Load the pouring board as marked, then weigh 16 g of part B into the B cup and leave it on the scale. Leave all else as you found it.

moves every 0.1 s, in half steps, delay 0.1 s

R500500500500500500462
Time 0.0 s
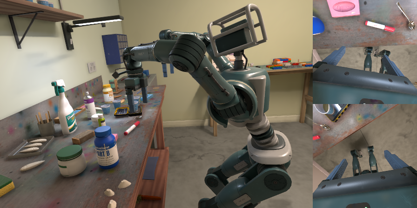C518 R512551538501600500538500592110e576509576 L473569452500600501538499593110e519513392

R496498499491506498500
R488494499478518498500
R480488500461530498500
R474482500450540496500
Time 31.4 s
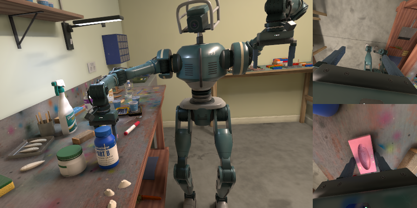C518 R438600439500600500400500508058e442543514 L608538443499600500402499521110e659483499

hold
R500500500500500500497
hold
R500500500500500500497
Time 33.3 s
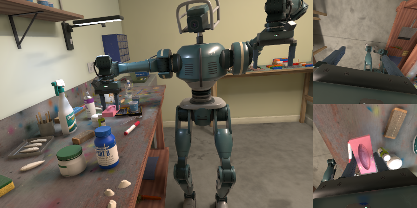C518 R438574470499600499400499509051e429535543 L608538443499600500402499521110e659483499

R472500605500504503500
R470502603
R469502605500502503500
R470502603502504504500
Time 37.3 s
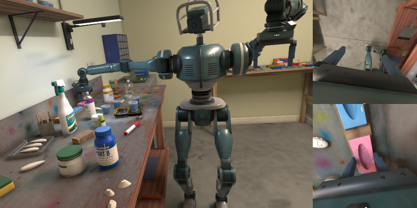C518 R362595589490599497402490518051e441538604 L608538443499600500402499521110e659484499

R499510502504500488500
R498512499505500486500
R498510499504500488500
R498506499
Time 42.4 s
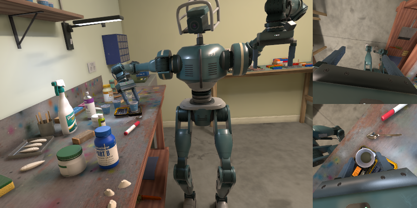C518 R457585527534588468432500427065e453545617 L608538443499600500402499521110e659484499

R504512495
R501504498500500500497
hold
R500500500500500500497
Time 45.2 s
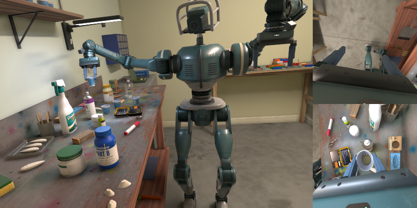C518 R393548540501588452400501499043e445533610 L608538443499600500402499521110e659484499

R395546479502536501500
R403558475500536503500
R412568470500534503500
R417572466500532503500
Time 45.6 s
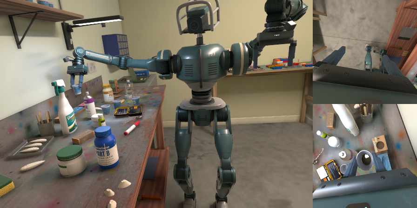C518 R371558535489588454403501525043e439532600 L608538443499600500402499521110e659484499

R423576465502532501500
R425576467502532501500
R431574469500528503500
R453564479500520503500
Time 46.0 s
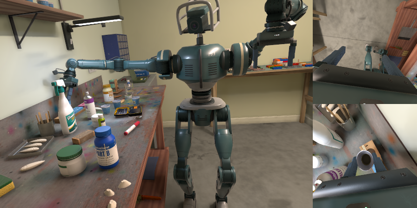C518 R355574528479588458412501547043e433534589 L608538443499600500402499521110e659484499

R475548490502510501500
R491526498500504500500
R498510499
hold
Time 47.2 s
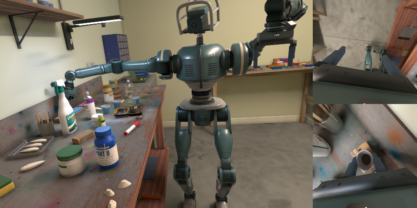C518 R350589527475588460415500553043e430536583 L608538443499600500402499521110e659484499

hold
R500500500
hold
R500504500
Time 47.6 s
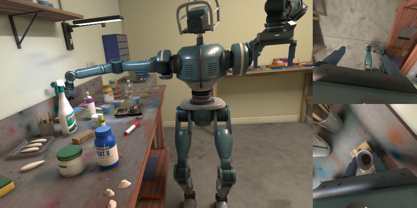C518 R350589527475588460415500553043e430536583 L608538443499600500402499521110e659484499

R500506500
R500508500
R500510500
R500512500
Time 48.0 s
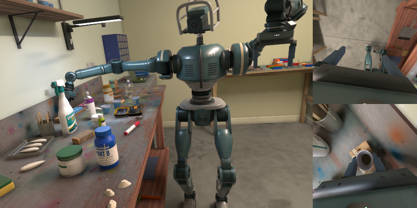C518 R350591527475588460415500553043e430536583 L608538443499600500402499521110e659484499

R500500500
hold
hold
hold
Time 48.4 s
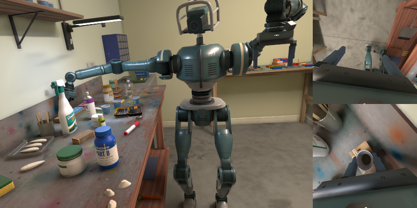C518 R350591527475588460415500553043e430536583 L608539443499600500402499521110e659484499

hold
hold
R500500500500500500526
hold
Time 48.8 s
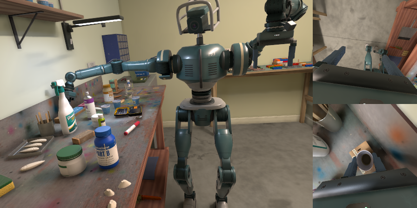C518 R350591527475588460415500553043e430536583 L608538443499600500402499521110e659484499

hold
hold
hold
hold
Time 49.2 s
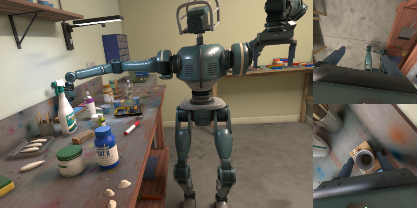C518 R350591527475588460415500553069e430536583 L608538443499600500402499521110e659484499

hold
hold
R500480503
R501458506500500500495
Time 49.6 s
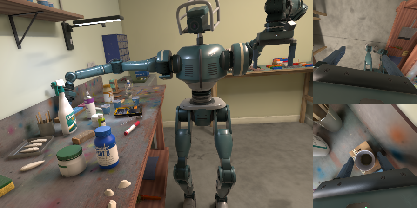C518 R350591527475588460415500553069e430536583 L608538443499600500402499521110e659484499

R502440514497502500500
R500432523496502499495
R497434536494504498500
R494442544494506495495
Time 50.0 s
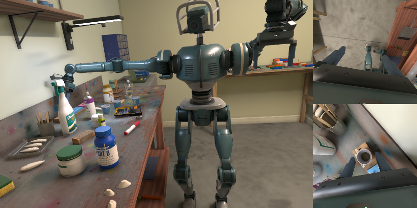C518 R350577531475588458416502554059e431535585 L608538443499600500402499521110e659484499

R494456541495506496500
R496470528496504499495
R497484513
R498496503498502499495
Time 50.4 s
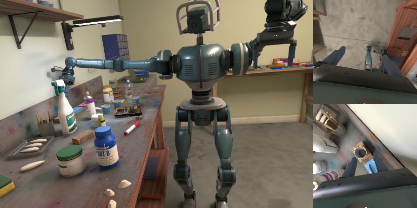C518 R349568538475586456418506557049e432534588 L608538443499600500402499521110e659484499

hold
R501502498500500500495
hold
R500500500500500500495
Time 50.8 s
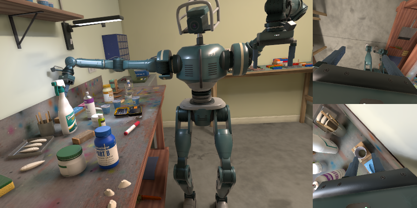C518 R349568538475586456419506558039e432534587 L608538443499600500402499521110e659484499

hold
R500500500500500500495
hold
R500500500500500500495
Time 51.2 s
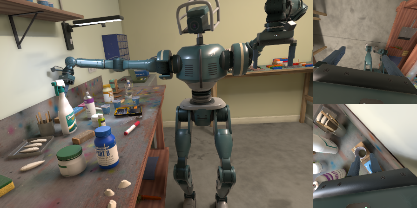C518 R349568538475586456419506558029e432534588 L608538443499600500402499521110e659484499

B502500501
B504500502
B507500503
B508500503
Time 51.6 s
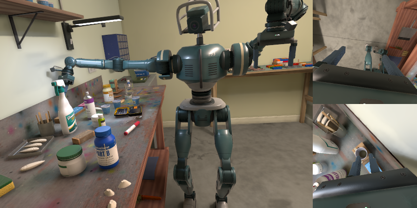C518 R349568537476586456418506557024e432534586 L608538442499600500402499521110e659484499

B509500504
R500500500500500500497 B509500504
B508500503
B506500502
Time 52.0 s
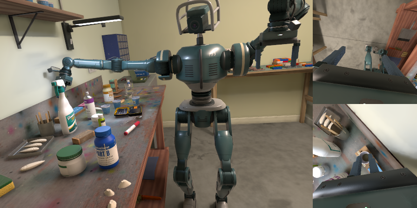C518 R348568531476586456418506556021e431534581 L608538439499600500402499520110e659484496

hold
hold
hold
B495500498
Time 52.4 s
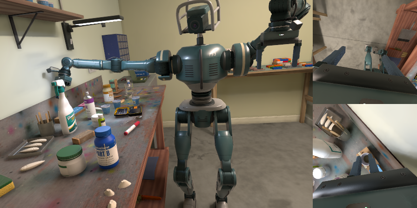C518 R348568529476586455418506556021e431534579 L609538438499600500402499519110e659484495

B489500495
B491500496
hold
hold
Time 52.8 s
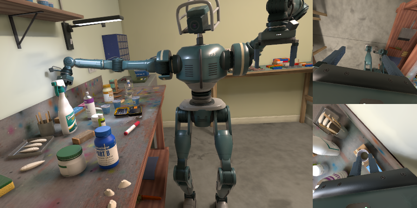C518 R348568535476586455418506557021e431534583 L608538441499600500402499520110e659484497

hold
hold
hold
hold
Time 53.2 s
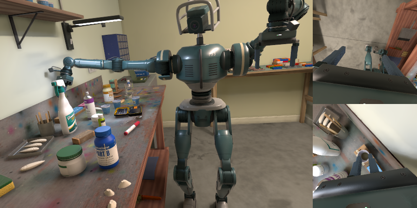C518 R348568533476586456418506557021e431534583 L608538440499600500402499520110e659484497

hold
hold
hold
hold
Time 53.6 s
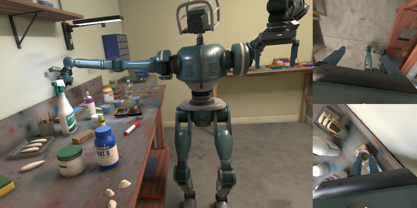C518 R349568533476586456418506557021e431534583 L608538440499600500402499520110e659484497

hold
hold
hold
hold
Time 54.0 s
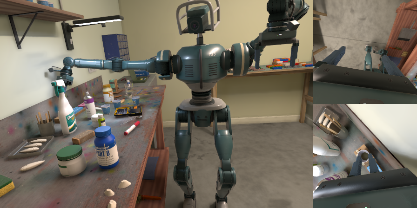C518 R348568533476586456418506557021e431534583 L608538440499600500402499520110e659484497

R499500479
R498500458499502502500
R496502436498502503500
R496500424498502503500
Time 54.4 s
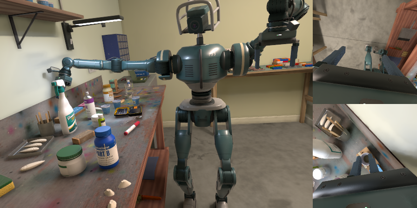C518 R348568527475586455418506558021e431534581 L608538440499600500402499520110e659484497

R497500416498502503500
R495500415498502503500
R495500415496504502500
R497500416496504502500
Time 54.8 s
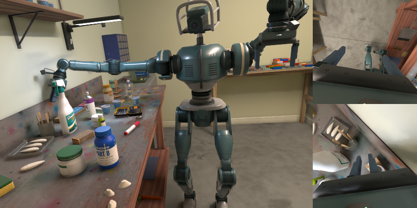C518 R347568511473585454419505558021e428536571 L608538440499600500402499520110e659484497

R495500418496502505500
R496500424496502505500
R498500438
R498500458499502502500
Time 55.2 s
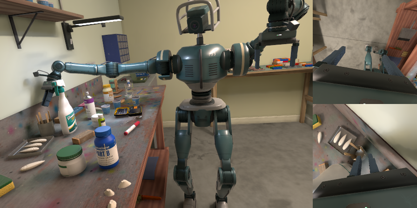C518 R347568491470583452420505560021e426538557 L608538440499600500402499520110e659484497

R497500478
R499500494
hold
hold
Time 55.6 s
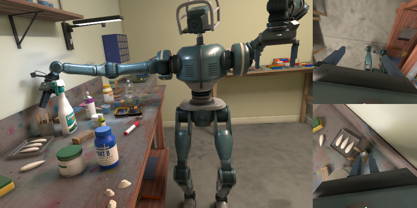C518 R346568487469582452420505560021e426538552 L608538440499600500402499520110e659484497

hold
R495518491500500500496
R488534483
R488538480
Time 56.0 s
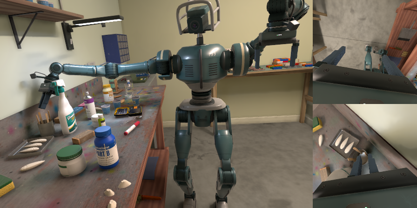C518 R346571486469582452420505560017e427538551 L608538440499600500402499520110e659484497

R491534485500502500500
R493532489
R495528491
R496518495
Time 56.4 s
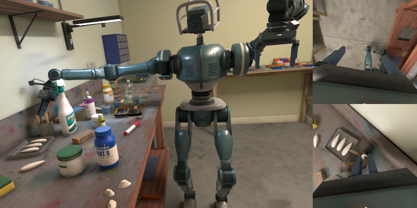C518 R344578483469582452421505561017e427540544 L608538440499600500402499520110e659484497

hold
hold
R500498500500500500496
hold
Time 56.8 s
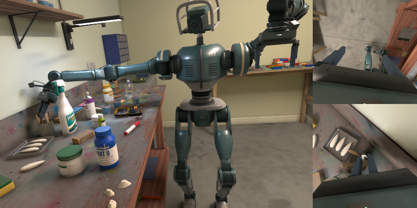C518 R343580483469582453421505561016e428541542 L608538440499600500402499520110e659484497

R500500500500500500497
R500500500
R500500500500500500497
hold
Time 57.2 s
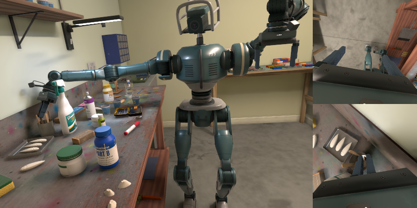C518 R343580483469582453421505561006e428541542 L608538440499600500402499520110e659484497

R500500500500500500497
hold
hold
hold
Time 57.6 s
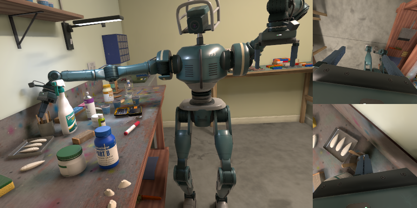C518 R343580483469582453421505561001e428541542 L608538440499600500402499520110e659484497

R502476501499500502500
R502450501
R500430503498500503500
R502420501495500504500
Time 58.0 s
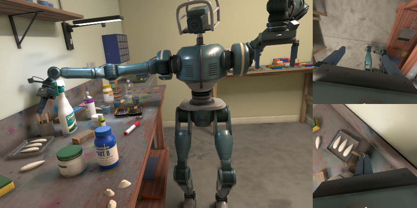C518 R343573483468582452421505561001e427539543 L608538440499600500402499520110e659484497

R501418506
R500424510497504500500
R498452519500516497500
R496482535504528495500
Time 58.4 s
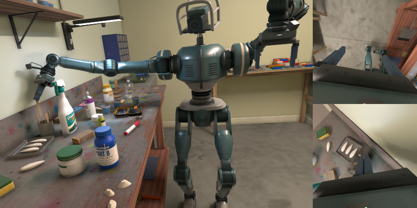C518 R344556484466580450423506563001e428533543 L608538440499600500402499520110e659484497

R493498545506534492500e499500534
R493502545505536491500
R496502545505536491500
R498506542507534491500
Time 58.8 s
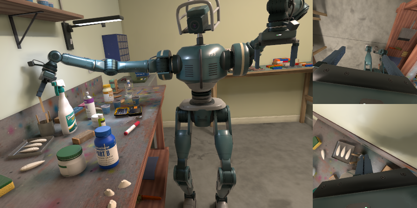C518 R342555493460583461439507579001e427532549 L608538440499600500402499520110e659484497

R496510540506534489500
R498514539505534491500
R499520540505534491500
R500524536506534492500
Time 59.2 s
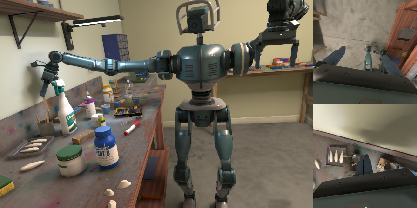C518 R342557503458588478465507593001e427533551 L608538440499600500402499520110e659484497

R501526534507534491500
R500524536506534489500
R503524535505534491500
R503524535505534491500
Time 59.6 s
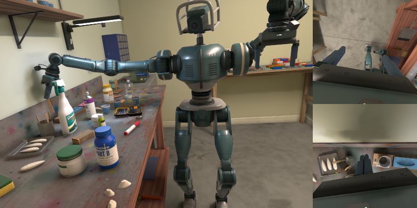C518 R342562510460591491487505599001e427533551 L608538440499600500402499520110e659484497

R501526534505532491500
R502526530505530491500
R502528520505520494500
R501528508502510497500
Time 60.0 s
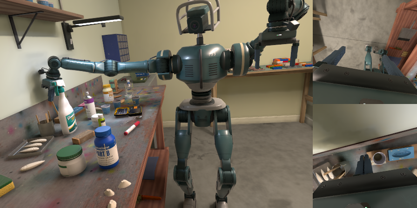C518 R342568517465594503512501599001e427534549 L608538440499600500402499520110e659484497

R500518503
hold
R500500500
hold
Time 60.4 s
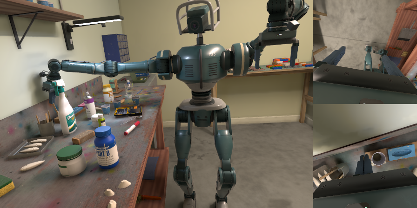C518 R343572518466594506517500599001e427535548 L608538440499600500402499520110e659484497

hold
R502502501
R504502505
R503504510
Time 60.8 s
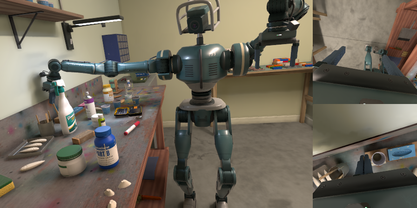C518 R343572518466594506517500599001e427535549 L608538440499600500402499520110e659484497

R502506507
R502510501
R502512501
R500512500
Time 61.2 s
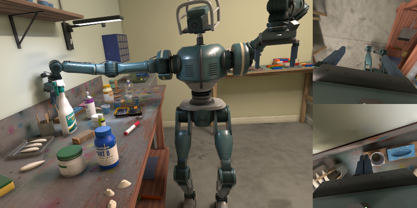C518 R343574519466594506517500599001e426536552 L608538440499600500402499520110e659484497

R499512502
R500500500
hold
hold
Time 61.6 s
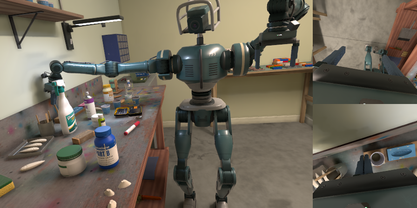C518 R343574519466594505517500599001e426536552 L608539440499600500402499520110e659484497

hold
hold
hold
R499502502
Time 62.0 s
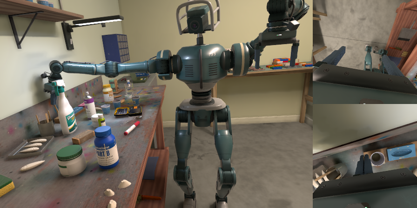C518 R343574520467594505517500599001e426536552 L608538440499600500402499520110e659484497

hold
R497502500
R497502500500500503500
R500498500501500508500
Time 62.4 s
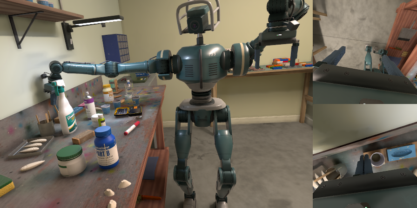C518 R343574520466594506517500599001e426536552 L608538440499600500402499520110e659484497

R507496501502500514500
R513498500504500518500
R517500498506500522500
R518502496505500526500
